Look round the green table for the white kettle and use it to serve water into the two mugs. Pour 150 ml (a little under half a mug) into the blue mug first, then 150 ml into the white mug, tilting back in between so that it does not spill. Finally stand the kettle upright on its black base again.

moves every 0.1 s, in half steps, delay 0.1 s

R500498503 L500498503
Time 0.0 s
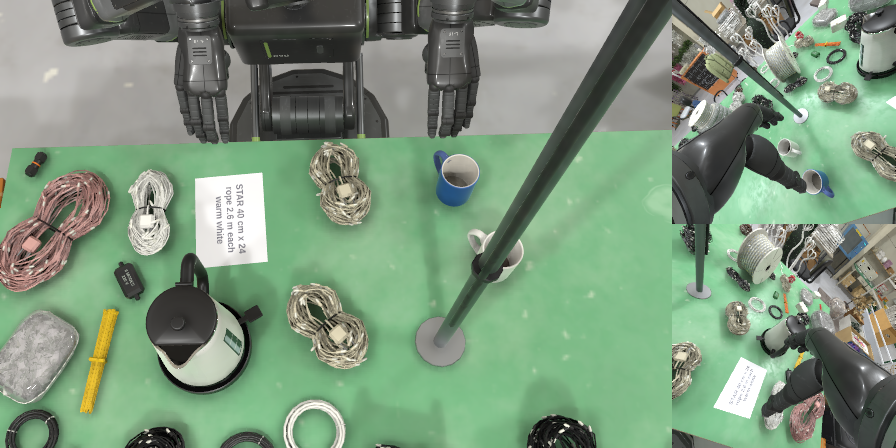C566 R452715396500600500503500400096t515488623i521606624m504606625r487607622l472604602e391713442 L537712397500600500497500600096t515512623i521394624m504394625r487393622l472396602e581718455

R498500501 L498500501
hold
R498500501e493494500 Le507494502
Re490486503 L498498501e510488507
Re486482505 L500498503e514482509
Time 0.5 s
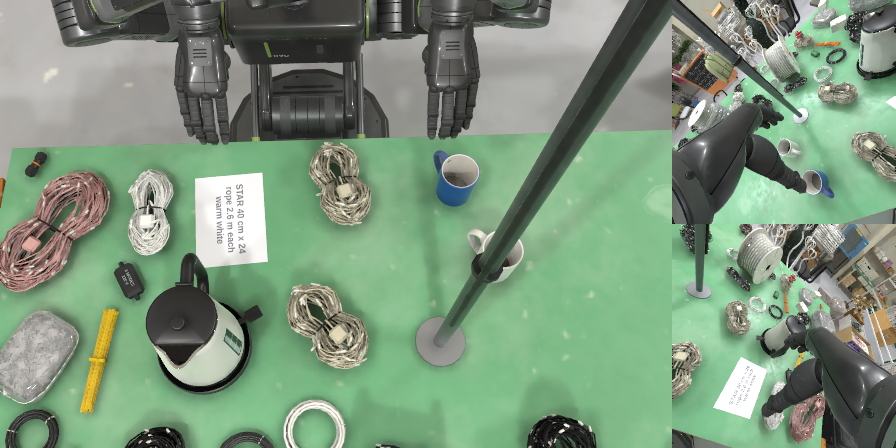C566 R452715396500600500503500400096t515488623i521606624m504606625r487607622l472604602e391712442 L537713396500600501497499600096t515512623i521394624m504394625r487393622l472396602e581718455

R498504501e487484502 Le513484508
Re486480505 Le514480509
Re485476506 Le515478511
Re484472509 L498500501e515474514
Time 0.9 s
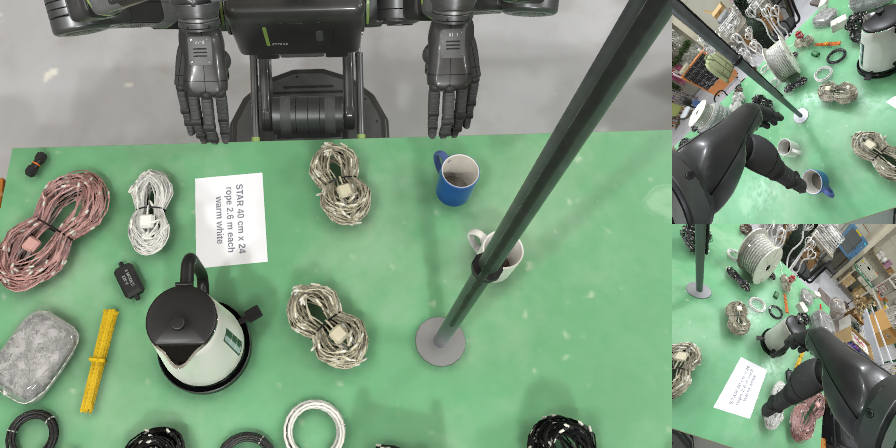C566 R453715396500600500503500400096t515488623i521606624m504606625r487607622l472604602e388708443 L537712396500600500497500600096t515512623i521394624m504394625r487393622l472396602e584714457

Re486472508 Le516474515
Re486472508 Le513472515
Re486472508 Le513472515
R498500501e487470509 Le512470516
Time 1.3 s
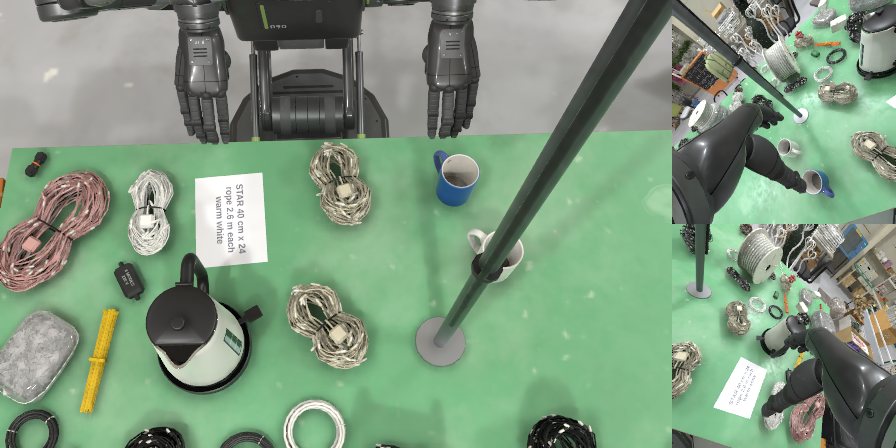C566 R453715396500600500503500400096t515488623i521606624m504606625r487607622l472604602e385701445 L537712396500600500497500600096t515512623i521394624m504394625r487393622l472396602e588708461

Re490470510 L498498501e512470516
Re489472508 Le511472515
R497498502e490472507 Le509472513
Re491468509 L500496503e508470514
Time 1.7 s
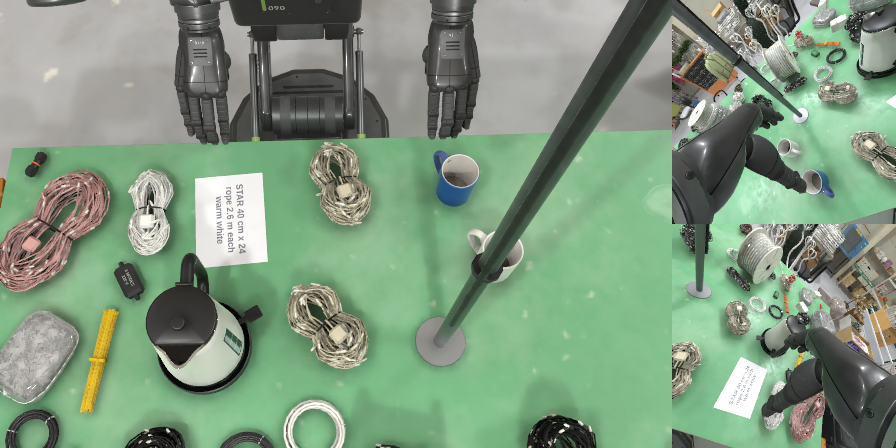C566 R453715396500600500503500400096t515488623i521606624m504606625r487607622l472604602e382695447 L537713396500600500497500600096t515512623i521394624m504394625r487393622l472396602e590702464

R500498503e491470509 Le508470514
Re495474506 Le505474511
Re496480505 L498496501e504478509
R497496502e495484504 Le504484505
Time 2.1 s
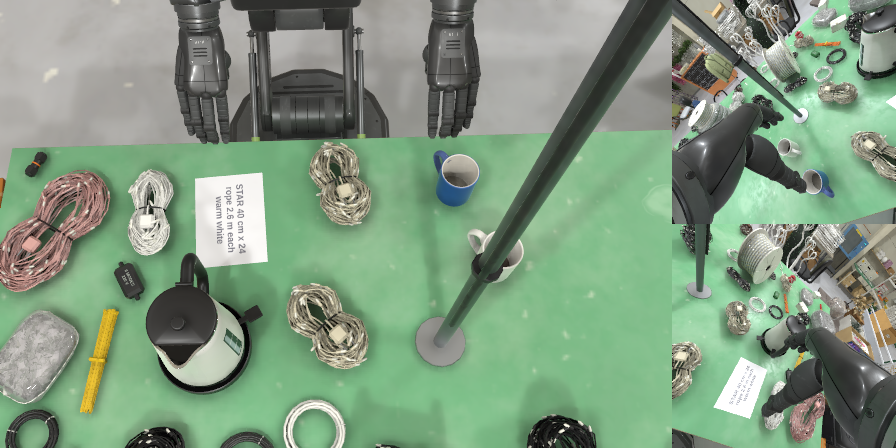C566 R453715396500600500503500400096t515488623i521606624m504606625r487607622l472604602e381689449 L537712397500600500497500600096t515512623i521394624m504394625r487393622l472396602e592695467

Re497488502
L498494504
hold
hold
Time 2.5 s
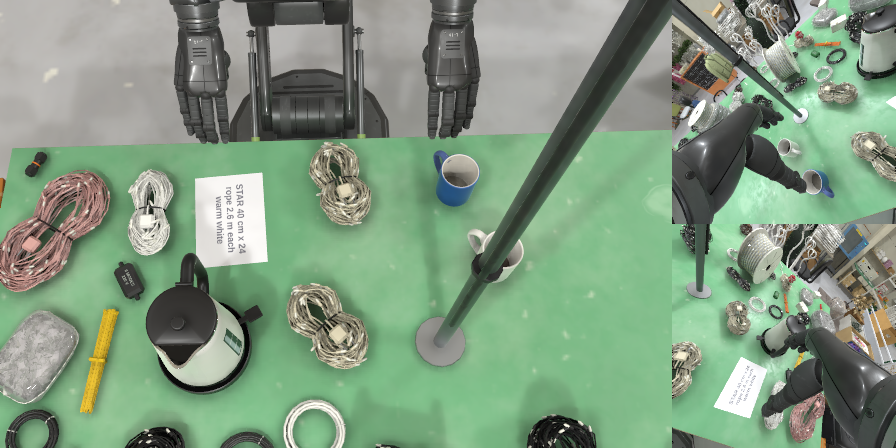C566 R452715396500600500503500400096t515488623i521606624m504606625r487607622l472604602e380686450 L537712396500600501497499600096t515512623i521394624m504394625r487393622l472396602e592693468

hold
hold
R500496503
hold
Rt505503501i500503499
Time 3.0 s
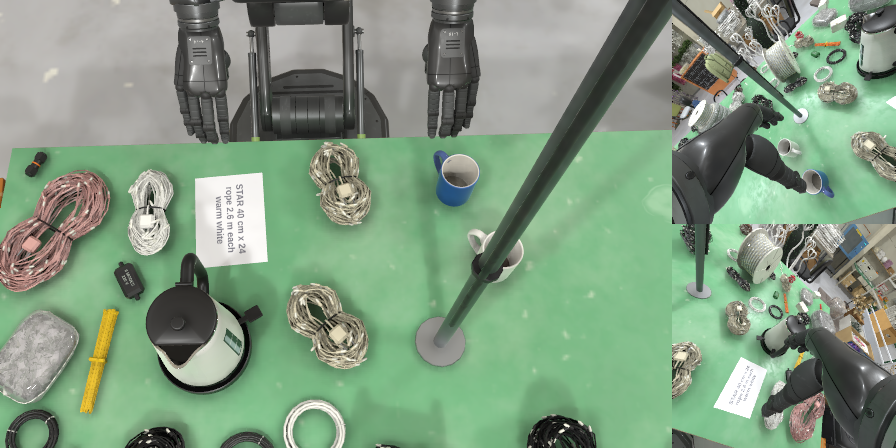C566 R453715396500600500503500400096t515488623i521606624m504606625r487607622l472604602e380686450 L537712397500600500497500600096t515512623i521394624m504394625r487393622l472396602e592693468

Rt534524502i501513494m500508499r500503499
Rt557554489i503522488m500522494r499512496l498504497
Rt553580469i505532477m500535486r497525488l494507495
Rt516589453i505526479m500532484r496528484l491513489
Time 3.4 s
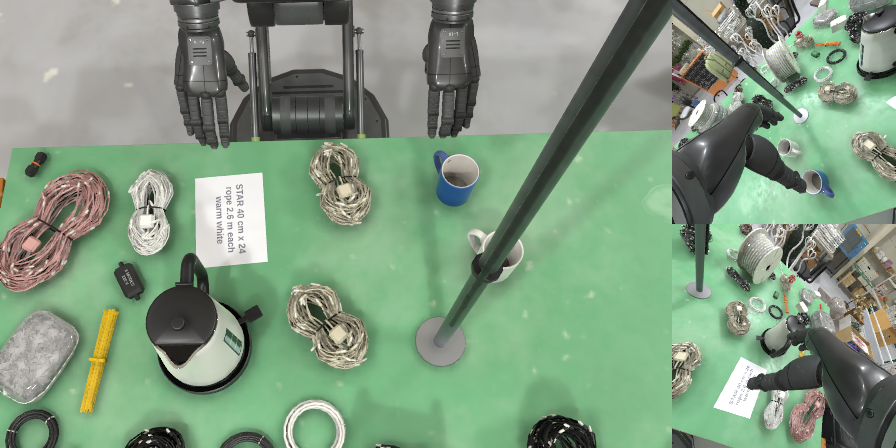C566 R453715396500600500503500400085t561521621i523621617m504621622r487614619l471605602e380686450 L537712396500600500497500600096t515512623i521394624m504394625r487393622l472396602e592693468

Rt486567460i503514487m501522486r497520486l490516486
Ri501505495m501513489r498511491l493511489
Rt489512493i500499500m500506494r499504496l496508492
Rt497503498i499485509m500493505r500498501l499501498
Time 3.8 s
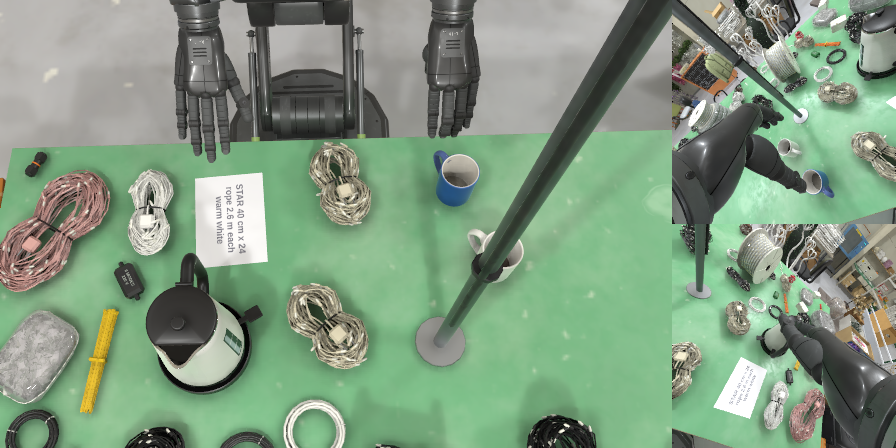C566 R453715396500600500503500400030t560601576i526640602m505651605r483640603l461619591e380686450 L537712397500600500497500600096t515512623i521394624m504394625r487393622l472396602e592693468

Rt502498502i497461512m500467516r501480511l501493505
Rt503496504i497450504m500446511r503456511l504473510
Rt504496503i498461494m500447501r503448501l506458503
Rt504496502r502460492l506460493
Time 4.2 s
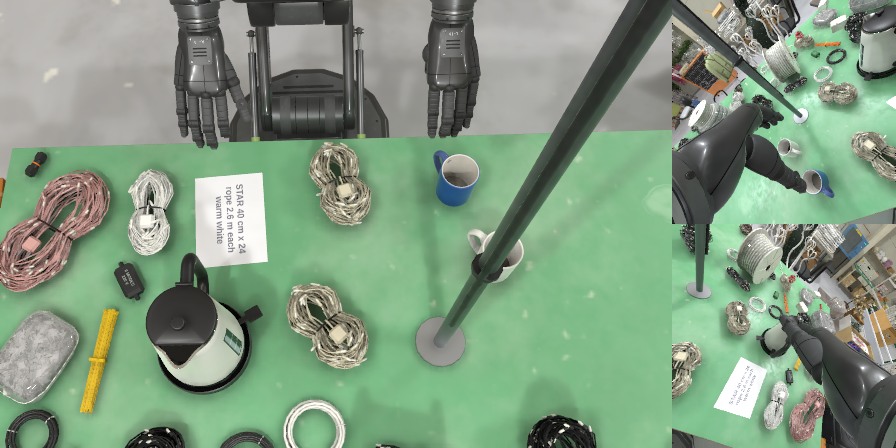C566 R453715396500600500503500400000t562599578i523594612m504608619r485608615l464601602e380686450 L537712397500600500497500600096t515512623i521394624m504394625r487393622l472396602e592693468

Rt503498500
Rt501498501i500496497m500494497
Rr500498499l500498498
R497500500498502497500 L500502500
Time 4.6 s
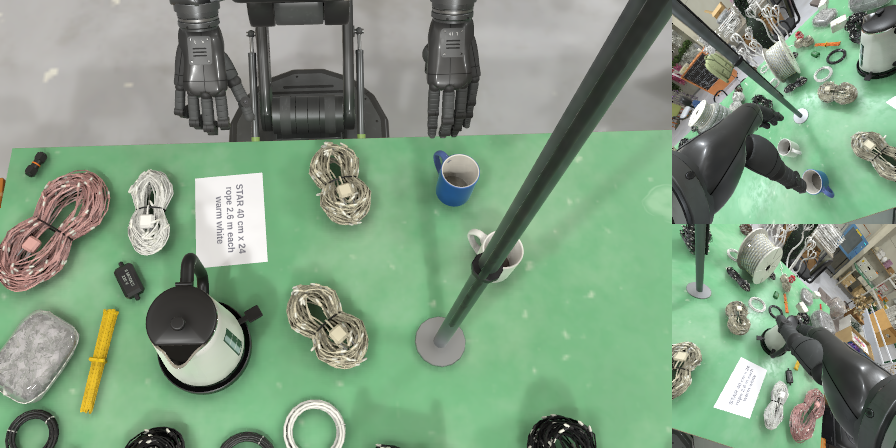C566 R453715396500600500503500400000t564596579i523582606m504586612r486579606l468570592e380686450 L537712397500600500497500600096t515512623i521394624m504394625r487393622l472396602e592693468

R496506495495504494500 L505508496
R495514486490508490500 L511518492
R492524476484512482500 L521530485e512516503
R489532471480514475500 L528542477e515522504
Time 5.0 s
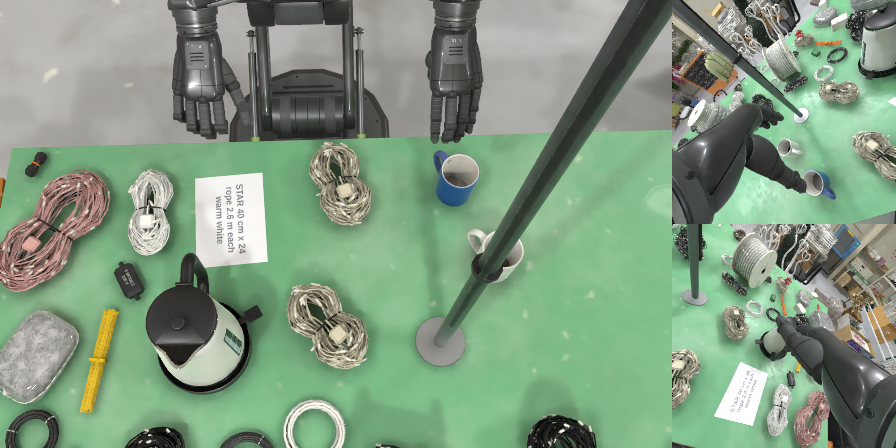C566 R452717394505600495498495400000t564596580i523580605m504584611r487578606l468569591e378688450 L538715395500600500497500600096t515512623i521394624m504394625r487393622l472396602e593694468

R489534471479516471500 L534550472e515524504
R489536471480516470500 L535556470
R489534471480516470500 L536556469
R487534472482516469500 L538558470
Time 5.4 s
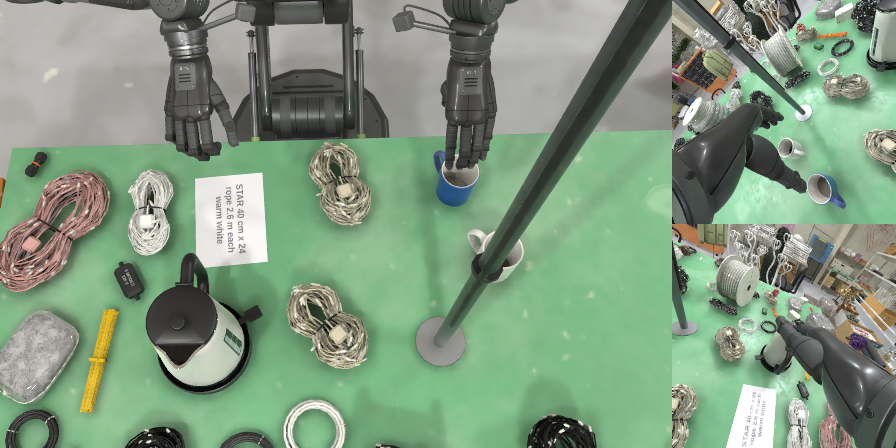C566 R451725386525595479484482403000t564596580i523580605m504584611r486578606l468569591e371695451 L546726388500600501497499600096t515512623i521394624m504394625r487393622l472396602e596699469

R488532474482516469500 L538554470
R486532473484518467500 L539556469
R486532473484518467500e478544504 L538556470
R485534476484516467500e481542504 L538556470e504516499
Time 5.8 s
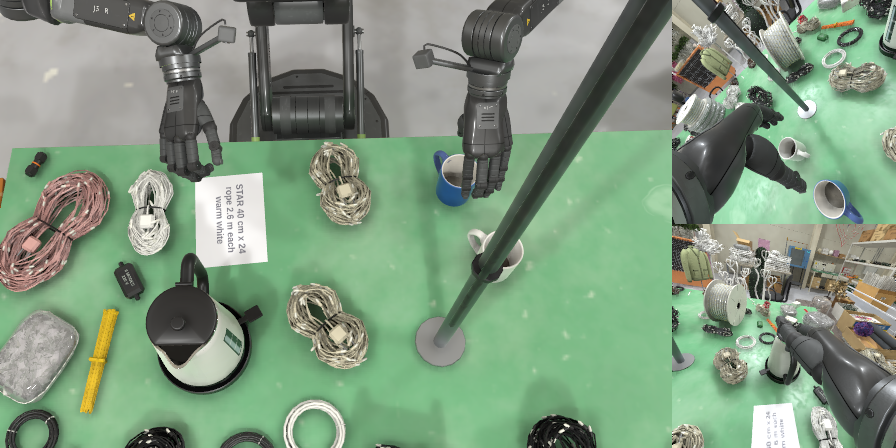C566 R449732379542583464468476408000t564596580i523580605m504584611r486578606l468569591e365705451 L554739382500600501497499600096t515512623i521394624m504394625r487393622l472396602e599706469

R485534476484516467500 L538556470e505522496
R484532477486518468500 L536552469e505526496
R484534477486518468500 L538556470e502522493
R484536477485518469500 L536556469
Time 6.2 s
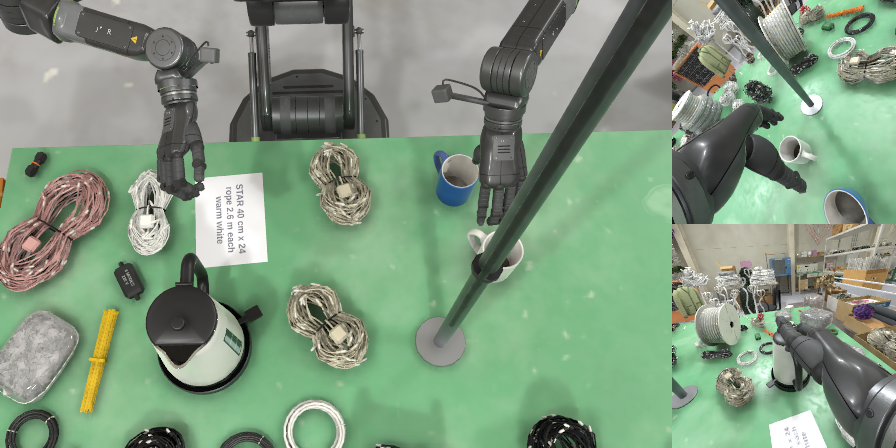C566 R446739373554567450451477416000t564596580i523580605m504584611r486578606l468569591e361714452 L562751375500600501497499600096t515512623i521394624m504394625r487393622l472396602e600711468

R482534476484520467500 L536556469
R481536477486520468500 L536556469
R479536478486520468500 L538554470497500500500
R480538480485522469500 L534552472
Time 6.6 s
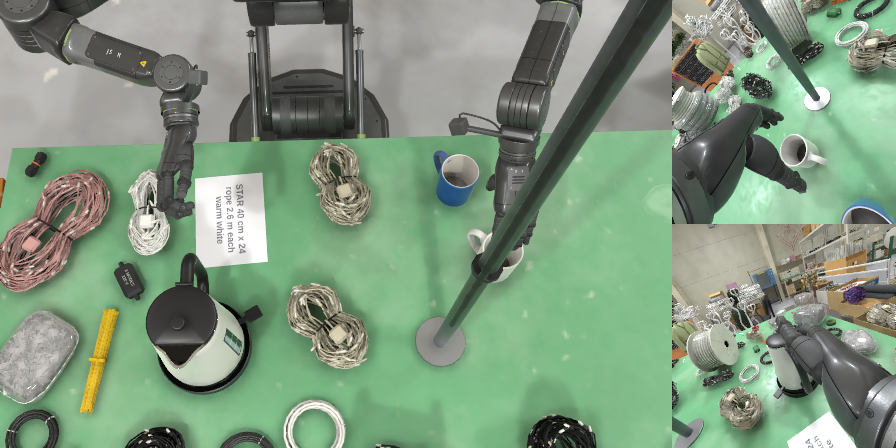C566 R443746367560548436435482426000t564596580i523580605m504584611r486578606l468569591e361726452 L570764368500600501497499600096t515512623i521394624m504394625r487393622l472396602e599716466

R479540481484524472500e512576493 L531546475
R477542479484524472500e518590497 L525534480
R475546479484524472500e522598504 L515522487
R472546478481526474500e529596506 L506510495
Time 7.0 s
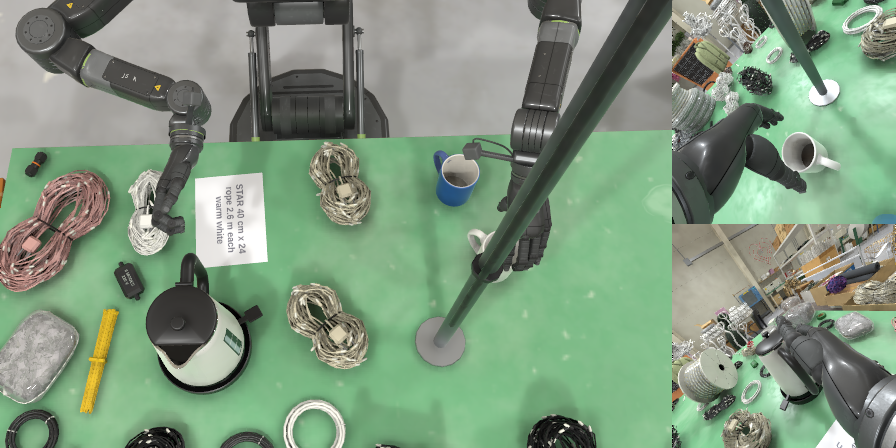C566 R439754362556528422421490440000t564596580i523580605m504584611r486578606l468569591e363741451 L577773362500600500497500600096t515512623i521394624m504394625r487393622l472396602e598720463

R472548478482526476500e536596509 L503502500
R472552478482528479500e545608514
R470554480481528481500e560624528
R474550484484524485500e563616536
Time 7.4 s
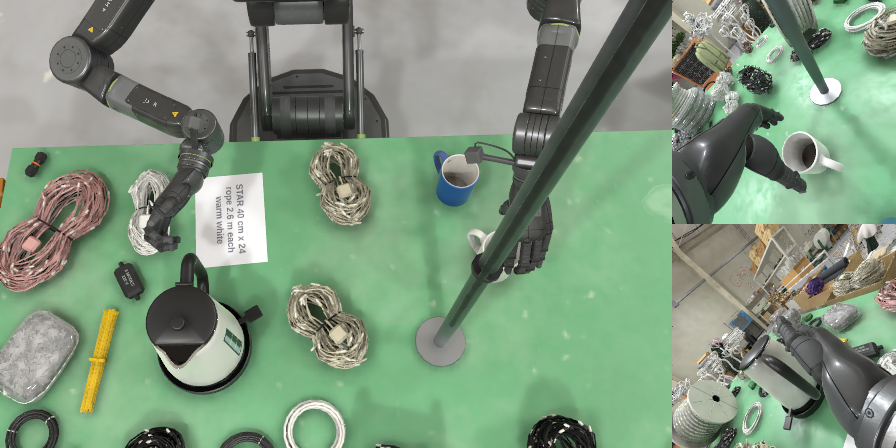C566 R432764357542509410410497457000t564596580i523580605m504584611r486578606l468569591e370762453 L578775362500600500497500600096t515512623i521394624m504394625r487393622l472396602e597721462

R479536491489518491500e552582531
R485522496492512496500e536548519
Re518520507
hold
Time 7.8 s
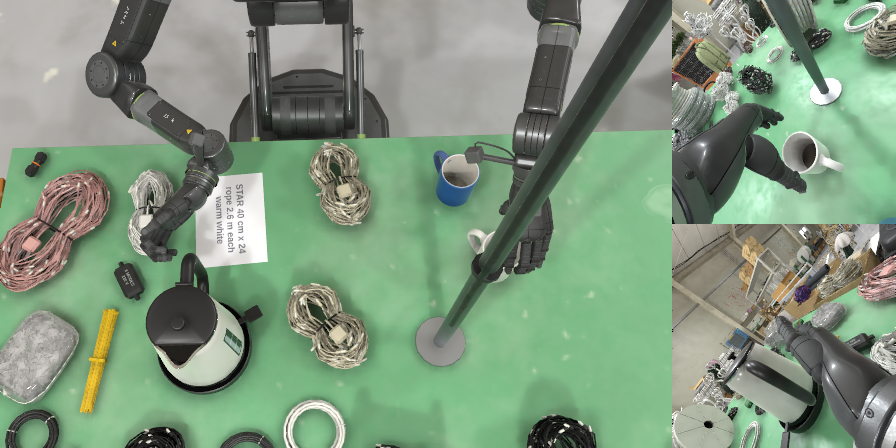C566 R428771354532500405405500468000t564596580i523580605m504584611r486578606l468569591e380780459 L578774362500600500497500600096t515512623i521394624m504394625r487393622l472396602e597721462

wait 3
L497496502
R498496504 L497494502
L497494502
hold
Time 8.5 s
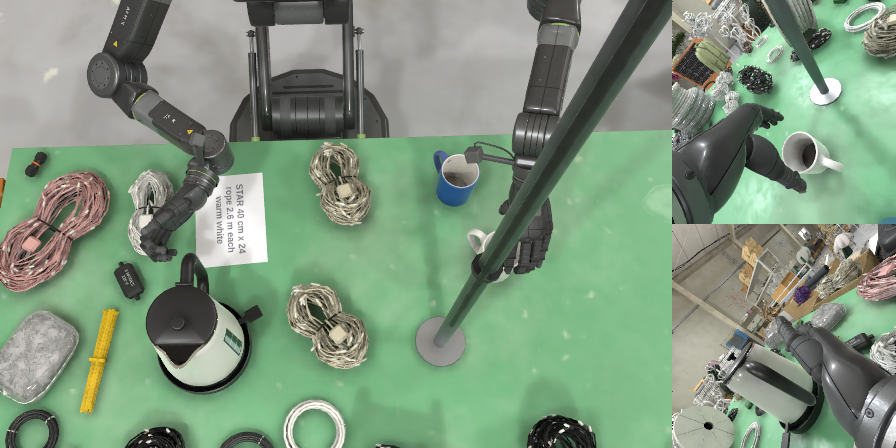C566 R428771354532500405405500468000t564596580i523580605m504584611r486578606l468569591e381781459 L577774362500600500497500600096t515512623i521394624m504394625r487393622l472396602e597721462

hold
hold
R506496491500498500500 L498504504
R512496479500494500500e517506493 L498512504
R520496466500490500500e530512490 L498524501
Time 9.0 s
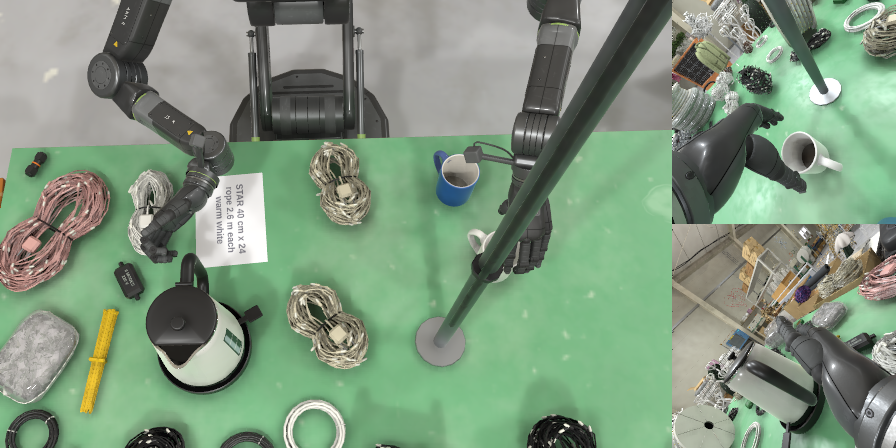C566 R429771353533500406406500467000t564596580i523580605m504584611r486578606l468569591e381781459 L577775362500600500497500600096t515512623i521394624m504394625r487393622l472396602e598721462

R525498460500488500500e536514489 L498532501
R528496460500488500500e539512486 L497534502
R527496466499490498500e539514489 L498534504
R525496477497490500500e536516496 L498534504
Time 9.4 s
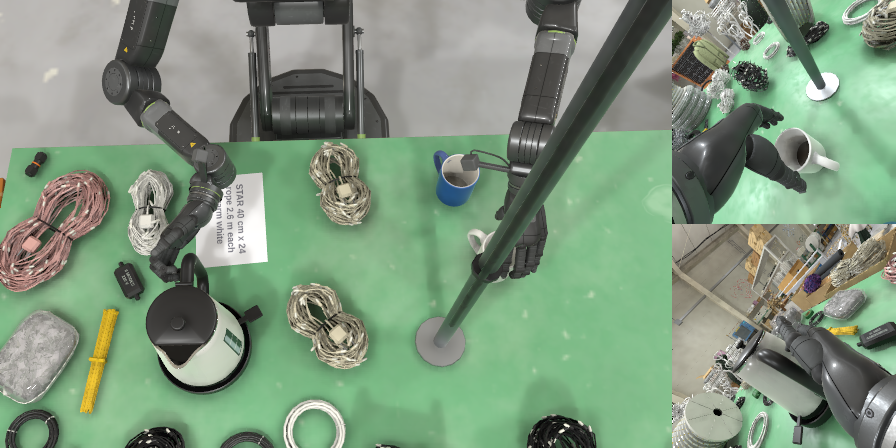C566 R435771344541500409409500459000t564596580i523580605m504584611r486578606l468569591e388783457 L577782362500600500497500600096t515512623i521394624m504394625r487393622l472396602e597723462

R525498487497492500500e534518500 L498534501
R522498496497494500500e530516503 L497528502
R521498502497494500500e524514505 L497524502
R518498504497494500500e519512506 L497516502
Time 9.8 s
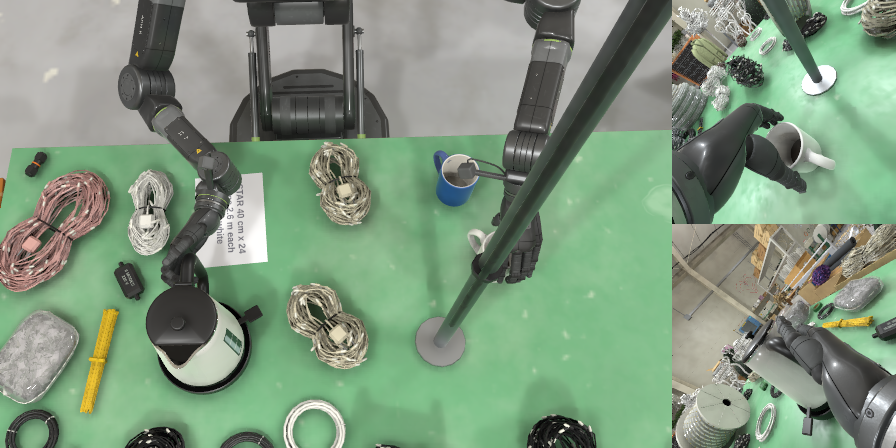C566 R441770342546498411411499454000t564596580i523580605m504584611r486578606l468569591e395787456 L577789362500600500497500600096t515512623i521394624m504394625r487393622l472396602e597726462

R512496503e518510504 L497510502
L498502501
R500498503498500501500
hold
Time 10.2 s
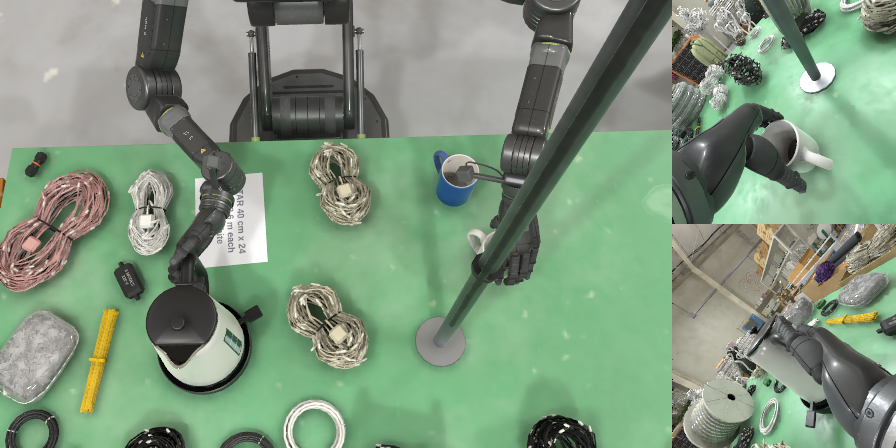C566 R443770342548497412412499452000t564596580i523580605m504584611r486578606l468569591e398789458 L577792362500600500497500600096t515512623i521394624m504394625r487393622l472396602e597727461

hold
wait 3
R496498501
hold
hold
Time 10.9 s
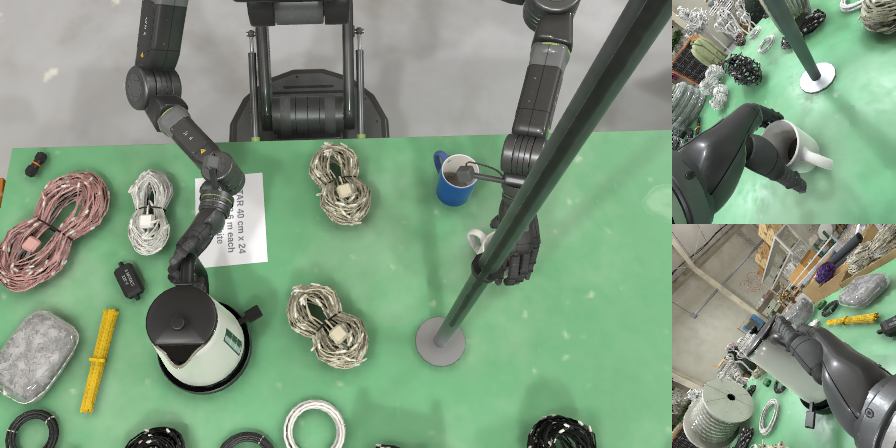C566 R443770342548497412412498452000t564596580i523580605m504584611r486578606l468569591e398789458 L577792362500600500497500600096t515512623i521394624m504394625r487393622l472396602e597727461

hold
Ri500487493m500486492r501486492l502489494 Lt500495501i500505501m500506500r500506500l500504502
Lt500489501i500511501m500511500r500511500l500508504
Ri499488492m500487492r501487492l502490493 Lt500489501i500512501m500512500r500512500l500508504
Ri499490491m500489490r501489490l500501501 Lt500489500i500511500m500511500r500511500
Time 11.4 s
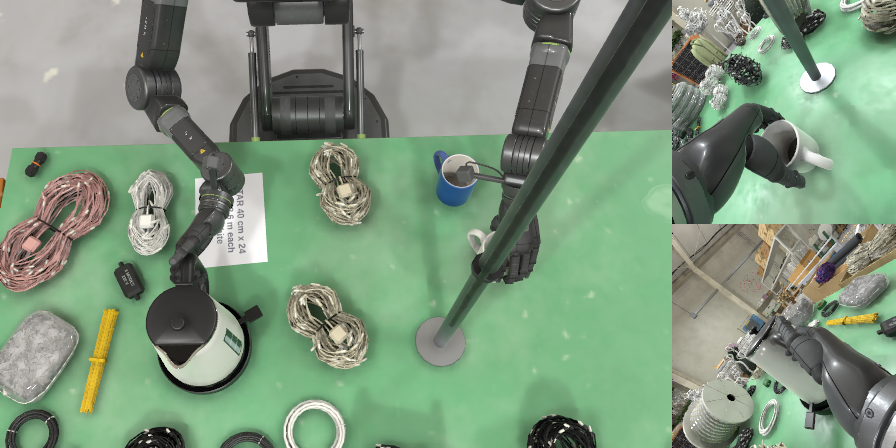C566 R443770342548497412412498452000t564596580i523569598m504572604r487566598l470559585e398789458 L577792362500600500497500600087t515504624i521403626m504402625r488401622l472401605e597727461

Ri500491491m500490490r500491490 Lt500490501i500504501m500502500r500506500l501505502
Ri500492490m501491489r500492489 Lt500498500i500501500m500501500r500501500l501505502
Ri500494490m501492489r500494489 Lt500497500i500501500m500501500r500504500l500506502
Ri500497496m500493489r500494489 Lt500486500i500508500m500505500r500505500
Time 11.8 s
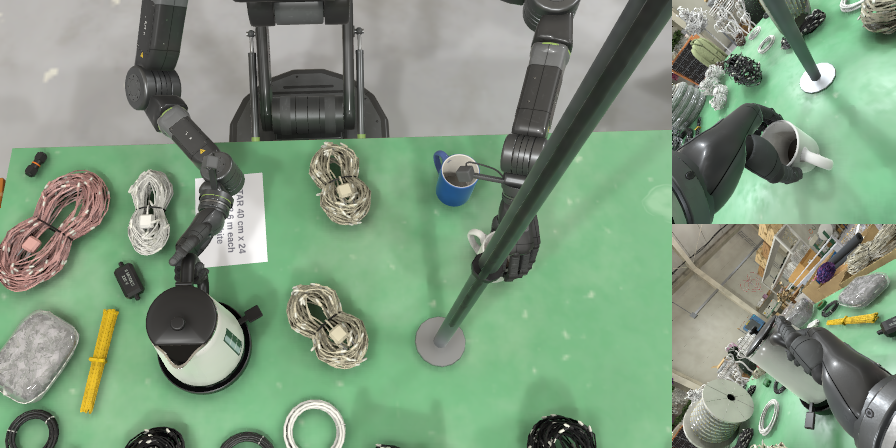C566 R443770342548497412412498452000t564596580i522558587m505560592r488555586l470561587e398789458 L577792362500600500497500600075t515497625i521408626m504407625r488408622l473408608e597727461

Ri500501502m500493488r500494489 Lt501472498i500515500m500509500
Rm500494488r500501503 Lt502465495i499518499m500510499r500502500
Ri500500499m500500499r500500499l500498498 Lt501471497i499515500r500504500
Ri500499498m500500499r500500499l500497498 Lt501475498i499513500m500509500l500501500
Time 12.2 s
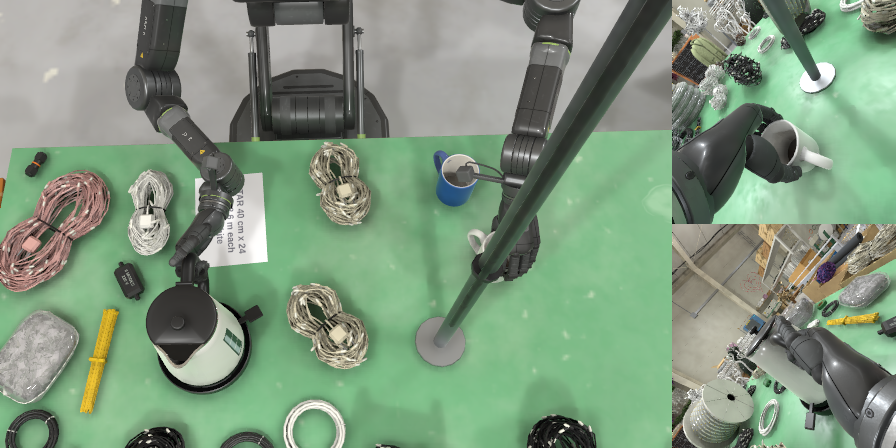C566 R443770342548497412412498452000t564596580i522558587m505551578r488551580l470562587e398788458 L577792362500600500497500600070t516494625i521410625m504408625r487412622l472411609e597727461

Rm500500499r500499498l500497498 Lt500482499i499511500m500507500r500503500
Ri500498497r500499498l500497498 Lt499486499i499508500m501505500
Rm500499497r500499497l500497497 Lt499488500i500507501
Ri500498496 Lt499489500r501502500
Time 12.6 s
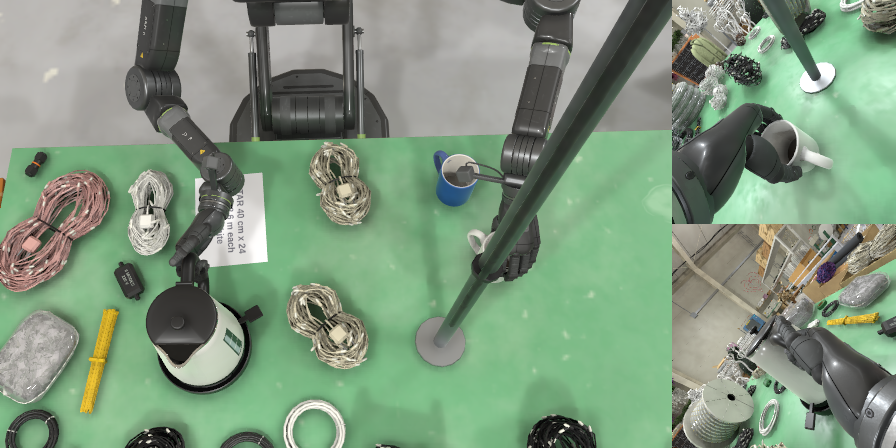C566 R443770342548497412412498452000t564596579i523556585m505551579r488550578l470558584e398789458 L577792362500600500497500600071t516494625i521409625m504408625r487413622l472412609e597727461

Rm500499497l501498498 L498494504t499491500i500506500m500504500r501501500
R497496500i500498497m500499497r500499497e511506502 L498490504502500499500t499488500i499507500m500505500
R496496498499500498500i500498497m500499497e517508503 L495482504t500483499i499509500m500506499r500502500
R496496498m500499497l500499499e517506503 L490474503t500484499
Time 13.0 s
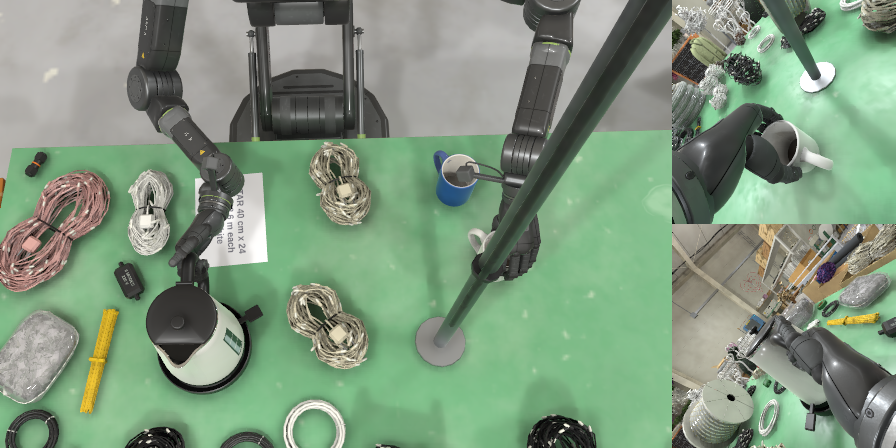C566 R443770341548497412412498452000t565595579i522554583m505549577r488549576l470556582e399789458 L577791362500600501497499600071t515495625i521410626m504408625r488413622l472412609e597727461

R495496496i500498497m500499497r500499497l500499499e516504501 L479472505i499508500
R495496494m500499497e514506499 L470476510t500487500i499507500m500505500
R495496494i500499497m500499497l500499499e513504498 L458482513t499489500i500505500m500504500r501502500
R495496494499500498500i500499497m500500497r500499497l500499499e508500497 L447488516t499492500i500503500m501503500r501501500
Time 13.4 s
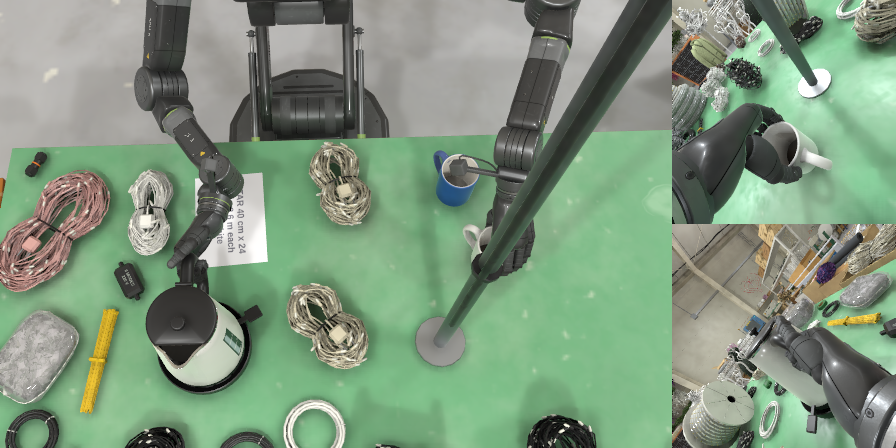C566 R442770340548496412412498452000t565595579i522552581m505547575r488547574l470555581e402791459 L572787364500600501497500600071t516495624i521411625m504408625r487412622l472412609e597725461

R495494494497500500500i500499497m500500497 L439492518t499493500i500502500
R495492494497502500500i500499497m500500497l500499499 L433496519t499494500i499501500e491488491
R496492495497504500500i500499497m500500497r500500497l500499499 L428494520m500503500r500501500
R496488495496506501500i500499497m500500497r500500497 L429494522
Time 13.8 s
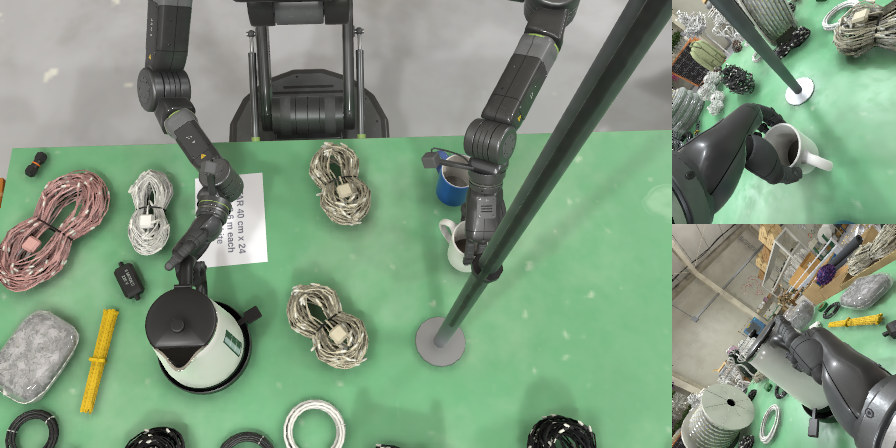C566 R441770339546495411411497454000t565595579i522550579m505546573r488546572l470554580e403791458 L559786367500600500497500600072t515496624i521410625m504408625r488412622l472412609e596723460

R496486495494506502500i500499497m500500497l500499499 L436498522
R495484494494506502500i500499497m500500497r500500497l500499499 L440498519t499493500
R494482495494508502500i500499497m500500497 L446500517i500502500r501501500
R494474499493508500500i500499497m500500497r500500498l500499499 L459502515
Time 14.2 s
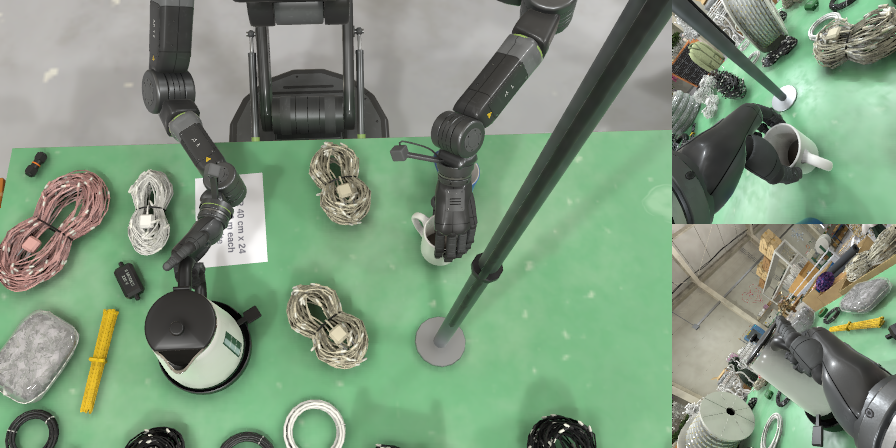C566 R440768337542492409409494459000t565595579i522549578m505545571r488544570l470553579e406790457 L547787371500600500497500600072t515496624i521410625m504408625r487411622l472412609e594723458

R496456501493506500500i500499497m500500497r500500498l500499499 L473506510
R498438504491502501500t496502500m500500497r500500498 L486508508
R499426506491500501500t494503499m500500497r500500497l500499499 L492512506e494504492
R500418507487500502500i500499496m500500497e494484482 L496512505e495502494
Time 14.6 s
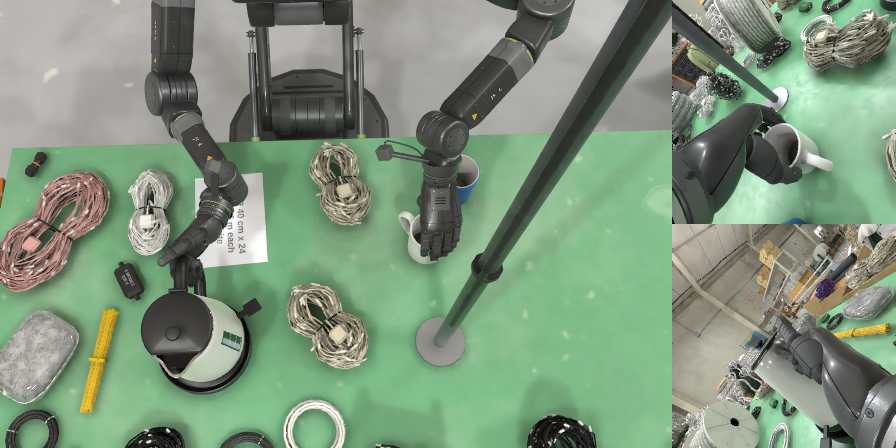C566 R440761337538489408408494462000t563596579i522549578m505543569r488543568l470552578e408789456 L542789372500600501497499600072t515496624i521410625m504408625r488411622l472412609e592724456

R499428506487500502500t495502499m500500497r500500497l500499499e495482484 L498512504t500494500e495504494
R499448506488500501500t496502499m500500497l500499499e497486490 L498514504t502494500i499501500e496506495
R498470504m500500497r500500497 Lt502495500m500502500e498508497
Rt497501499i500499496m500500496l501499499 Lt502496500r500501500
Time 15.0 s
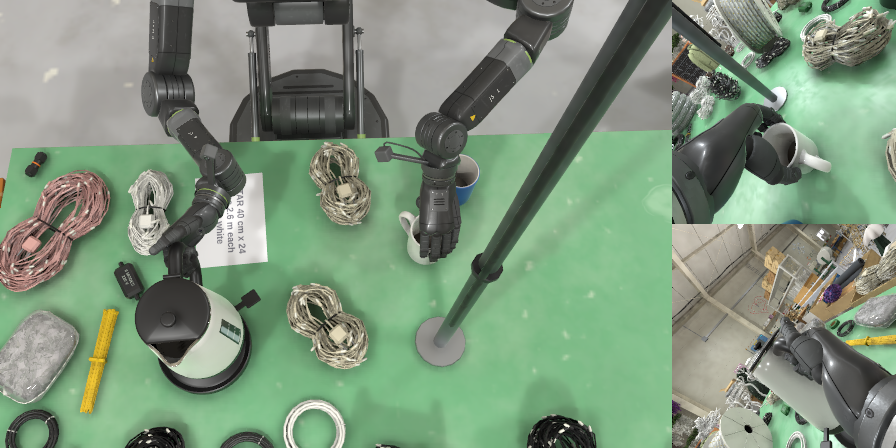C566 R440750338538484409408492462000t557599578i522548577m505542568r488541566l470551577e407787453 L541791372500600500497500600072t514496624i521410625m504408625r488411622l472412609e592724455

Rr500500497 Lt501497500i500499500
Rl500499499 L499504506
Rm500500496r500501497l500499499 Lt500498501m500501500
R502488506494498502500i500499496r500501497 L499504506t500499500r501500500
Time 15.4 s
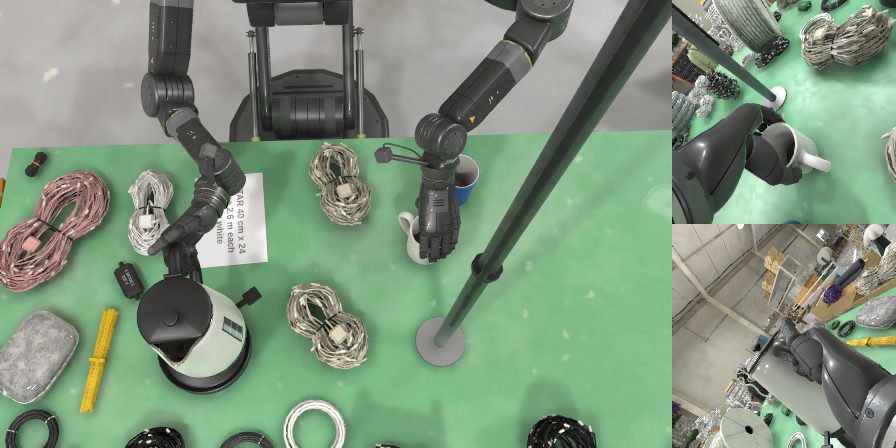C566 R439749337538484409408492463000t554600577i522547577m505541567r489540564l471550576e407787452 L541791372500600500497500600073t515496624i520410625m504408625r487411622l472412609e592724455

R507484510492496503500l500499499 Lt500499500i500501500m500501500r500501500
R517478520492492503500r499501497l500499499 Lt500501500i500499500m500499500r500499500l500499500
R528468529492486503500m500501496 Lt500502500i500498500m500498500r500498500
R541460539492480503500r500501497l500499499e501512514 Lt500503500i500497500m500497500r500497500l500497500
